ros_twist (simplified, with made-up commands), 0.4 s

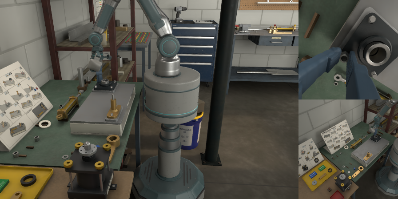R 435 77 927, -1 0 -100, -36 93 0, 18. Base. Camera -32 1458 1441, 11 -91 -41, -99 -12 0

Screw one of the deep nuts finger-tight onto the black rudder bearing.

twist: {linear: {x: 0.018, y: -0.002, z: 0.002}, angular: {x: -0.01, y: -0.02, z: -2.10}}
gripper: {position: 0.000}
cmd_vel: {linear: {x: 0.000, y: 0.000}, angular: {z: 0.000}}
